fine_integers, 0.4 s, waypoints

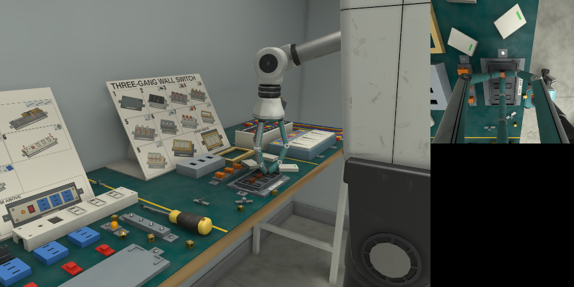R 393 -456 33, 0 0 -100, -87 50 0, 7, tips 0 -10 199, 10 6 200, -6 4 199. Base. Camera -28 354 359, 57 -77 -27, -80 -59 1
39271,-45575,3270,-15715,27177,-48,668,0,-1049,19945,959,578,20010,-625,420,19922,0,0,0

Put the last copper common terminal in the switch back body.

39267,-45557,2704,-15714,27176,-44,0,0,-40,19653,-193,-381,19507,81,12,19623,0,-8,0
